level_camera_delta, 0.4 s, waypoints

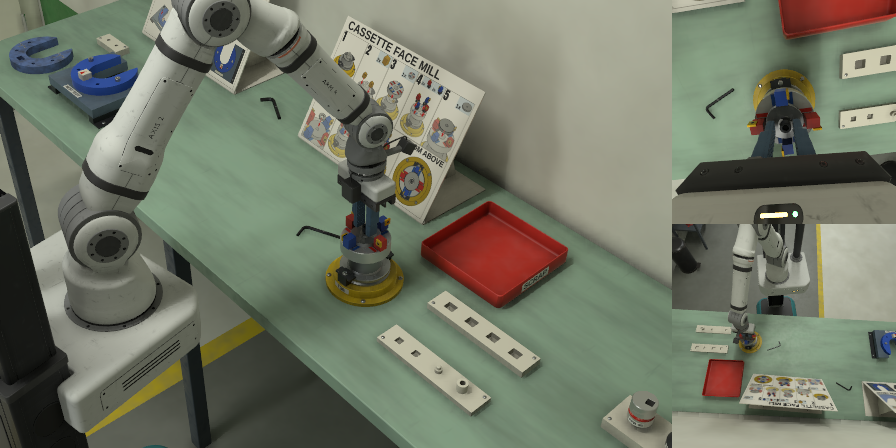R 62 1117 1358, 1 100 -1, 61 -1 -79, 25. Camera 1255, 0 64 77, 100 -1 0

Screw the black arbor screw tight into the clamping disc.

R500500500500450500499
